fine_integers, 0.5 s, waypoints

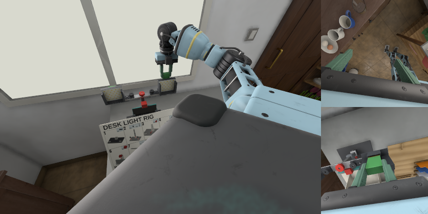R 455 -539 1127, 1 -2 -100, -55 -83 1, 37. L 347 479 1215, 0 0 -100, 0 -100 0, 110. Base. Head -49 43. Camera 77 -62 1441, 48 -55 -68, -75 -66 0
45502,-53943,112669,29972,-9025,260,3722,34729,47854,121462,-31400,-26,-14,11000,0,0,0,-8505,7515

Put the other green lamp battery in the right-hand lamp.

45502,-53943,112069,29975,-9030,262,71,34791,47835,121427,-31398,-25,-19,11000,-24,-47,2,-8362,7483
